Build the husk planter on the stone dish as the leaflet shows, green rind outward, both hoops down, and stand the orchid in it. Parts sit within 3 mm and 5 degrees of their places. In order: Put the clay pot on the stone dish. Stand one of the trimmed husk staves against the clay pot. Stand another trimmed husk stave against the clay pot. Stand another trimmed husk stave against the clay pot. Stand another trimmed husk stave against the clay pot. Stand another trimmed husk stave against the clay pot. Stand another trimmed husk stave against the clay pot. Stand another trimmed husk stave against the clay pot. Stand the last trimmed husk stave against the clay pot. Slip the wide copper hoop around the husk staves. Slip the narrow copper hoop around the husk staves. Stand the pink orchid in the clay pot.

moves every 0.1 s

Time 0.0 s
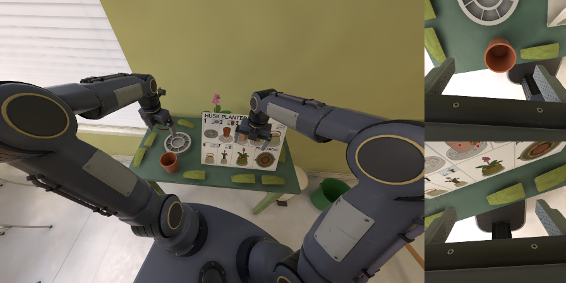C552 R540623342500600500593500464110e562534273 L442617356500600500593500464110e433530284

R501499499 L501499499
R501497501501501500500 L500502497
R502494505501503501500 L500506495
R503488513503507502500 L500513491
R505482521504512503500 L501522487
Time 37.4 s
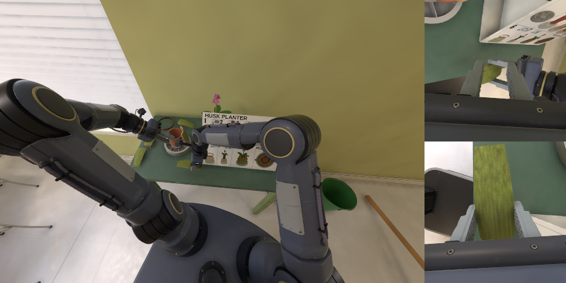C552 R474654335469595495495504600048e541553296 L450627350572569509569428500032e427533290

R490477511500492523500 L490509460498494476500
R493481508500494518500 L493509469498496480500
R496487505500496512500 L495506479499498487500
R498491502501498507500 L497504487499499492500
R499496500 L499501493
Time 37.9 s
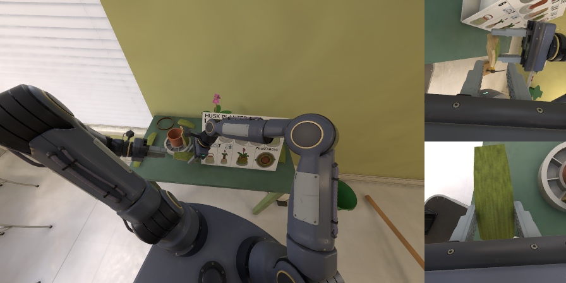C552 R471645339444582491485500599048e557559301 L446631336589544514543410507032e420538295

R500498499500500501500
hold
hold
L503501499
L505502499
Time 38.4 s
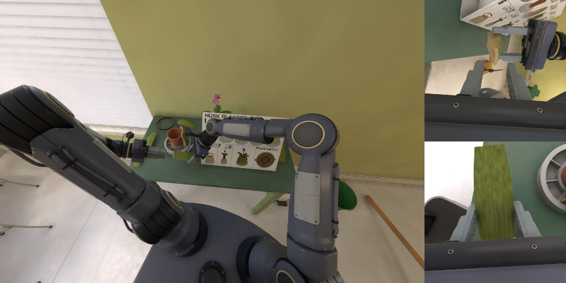C552 R470645339443582491485500599048e557559302 L446631335589543514543410507032e420539295

L510503500
L513504500
L516506501
L517507502
L516506502
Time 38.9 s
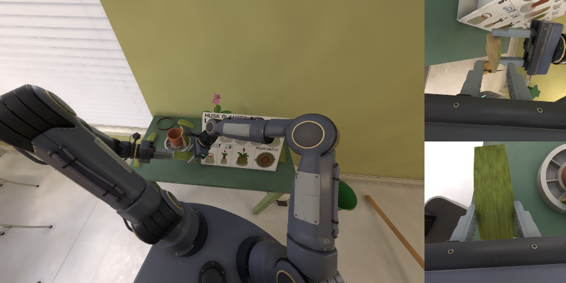C552 R470645339443582491485500599048e557559302 L453634336589543513543410507032e420539297

L513505501
L509503500
L505501499501501500468
L503500499
L502500499500500500500
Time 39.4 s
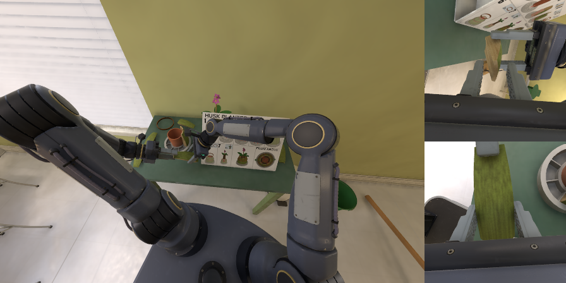C552 R470645339443582491485500599048e557559302 L457636337589543513543410506028e419540298

hold
hold
hold
R500500499500500500515
hold
hold
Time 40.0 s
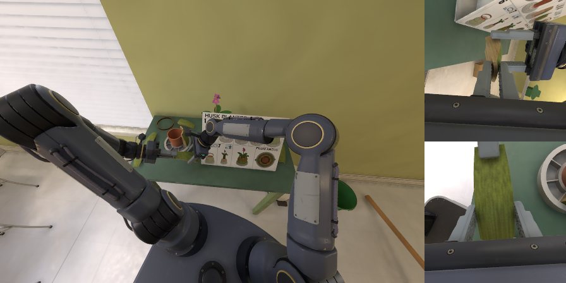C552 R470645339444582491485500599057e557559302 L457636337589543513543410507010e419540298

R501499498
hold
hold
L500499498
R502497499 L498498498
R505493500 L495496498
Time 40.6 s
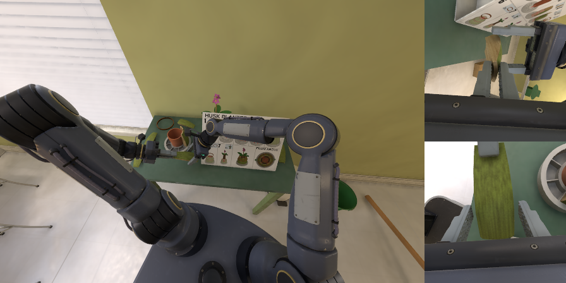C552 R471645339444582491485500599063e557559301 L457636337589543513543410507010e419540298

R509487500 L491494498
R512482500 L487491499500500501500
R514479501 L487487506497498502500
R514480501 L490484514494496504500
R511484501 L496482526490494507500
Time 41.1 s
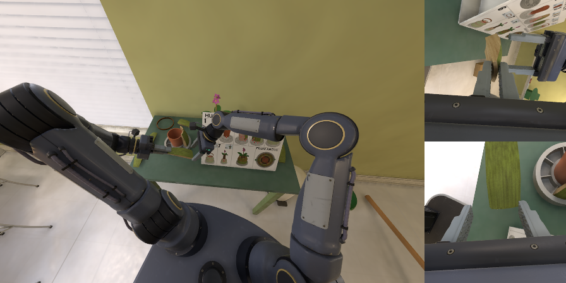C552 R477636340444582491485500599063e562555298 L451630341587548513546412513010e422537295

R507489500 L502478537487491509500
R503495499 L506476545486489510500
L507476547486488510500
L508475549486486511500
L508474549486485511500
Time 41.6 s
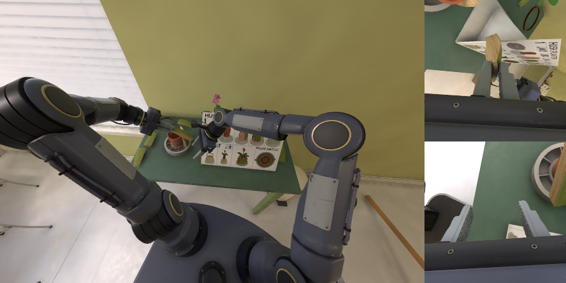C552 R478634340444582491485501599063e563554297 L454618365573567515556430545010e427534293

L508474548487485510500
L508474548487485508500
L508474547487484507500
L508474546488484506500
L508477544489484506500
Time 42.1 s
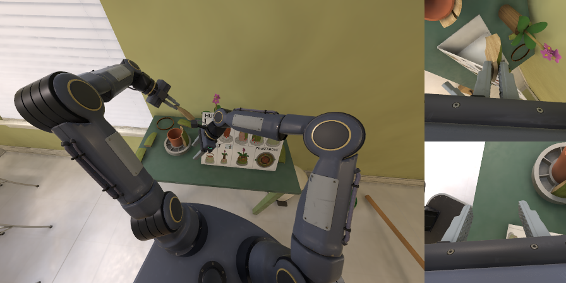C552 R478634340444582491485500599063e563554297 L458605390558580515548452573010e430537304

L506483541489483507500
L501499533490483510500
L496515524492483514500
L490534513494483519500
L485546505495483522500
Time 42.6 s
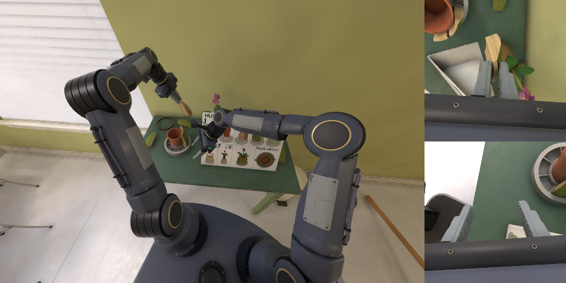C552 R478634340444582491485500599063e563553296 L456613404531594516532474591010e438542317

L484551500496484521500
R501499499 L486549497498486518500
L489543494499490514500
L492536492500494509500
L495528491500497505500
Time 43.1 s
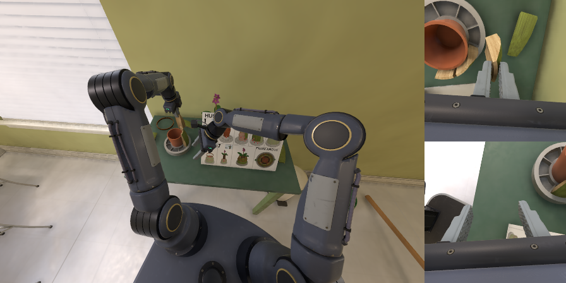C552 R478634340444582491485501599063e563553296 L449636402503599516520484597010e445543321

L498521491
L500514493
L500509494
hold
hold
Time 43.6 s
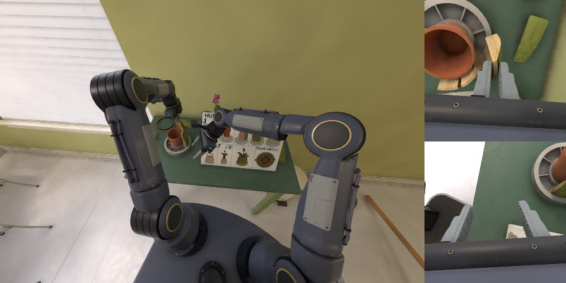C552 R478634340444582491485500599063e563553296 L449641400503599516519484597010e446544322

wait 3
L500499497
L500500495
L499500494
L499500493
L499500493499500499500
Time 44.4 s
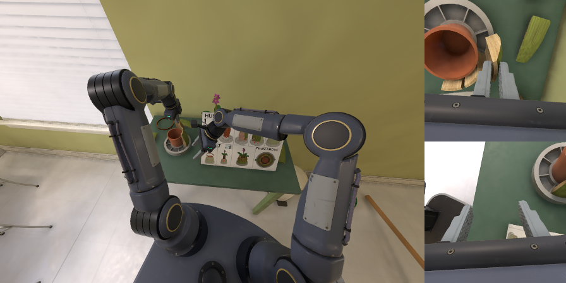C552 R478634340444582491485501599063e563553296 L448642398503599516519484597010e445543321

L499500493
L499500493
L500500493
L500501494
L500503495
